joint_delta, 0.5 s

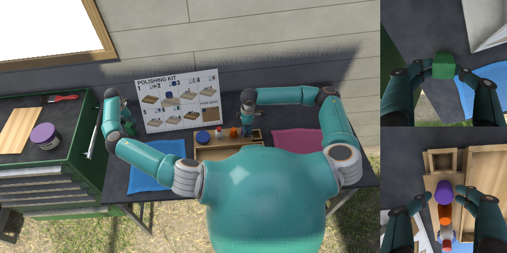R joints 85 35 -70 105 80 -90 -94, 399 -13 90, 0 2 -100, -100 0 0, 46, tips 0 -32 145, 12 31 147, -12 31 147. L joints 62 75 -51 52 -91 84 -120, 499 586 77, 0 -1 -100, -34 -94 1, 38, tips 0 28 145, 12 -27 146, -12 -27 146. Torso joints 471. Base. Camera -321 149 1141, 59 8 -81, -2 -99 -12

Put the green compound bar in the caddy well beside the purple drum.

R520526527520535476499508t500496500i500504500m500504500 L500500500502500500501484t500488497i500509498m500510498 B500500500
